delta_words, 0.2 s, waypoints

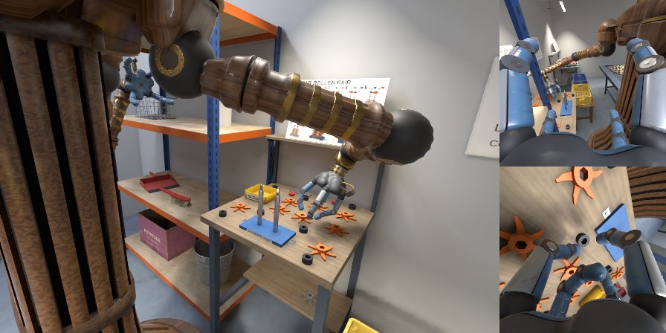R 266 418 814, -44 89 -11, -78 -32 53, 46, tips 0 -18 177, 48 0 179, 0 48 179, 26 0 113. L -407 -54 999, 73 -4 -69, -53 -67 -52, 195, tips 0 110 179, 110 0 179, 0 -110 179, -110 0 179. Base. Camera 495, 1 28 96, 100 -4 0

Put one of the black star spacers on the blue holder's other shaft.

R right 0 close 24t500525485i500500500m500500500r500500500 L right 0 B500500500
